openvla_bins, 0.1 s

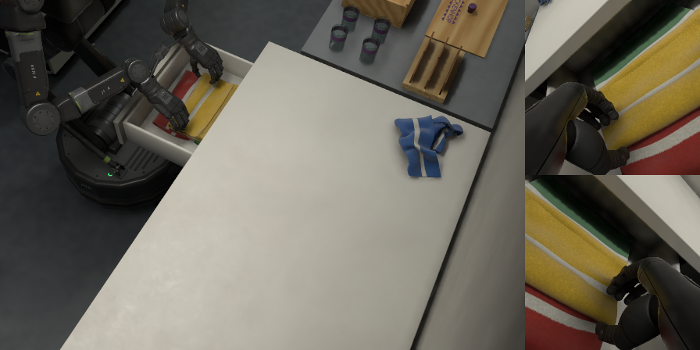R -281 -181 1906, -2 52 86, 89 40 -22, 38, tips 15 20 124, 21 73 125, 4 73 125, -12 74 122, -27 76 109. L -194 -331 1997, -1 51 86, -89 -40 22, 38, tips 15 -20 124, 21 -73 125, 4 -73 125, -13 -74 122, -28 -76 109. Base. Camera 2287, 4 -50 -87

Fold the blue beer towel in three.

127 126 126 128 128 128 100 128 128 128 128 128 128 128 128 128 128 128 128 128 128 128 128 127 126 126 127 126 101 128 128 128 128 128 128 128 128 128 128 128 128 128 128 128 128 128 128
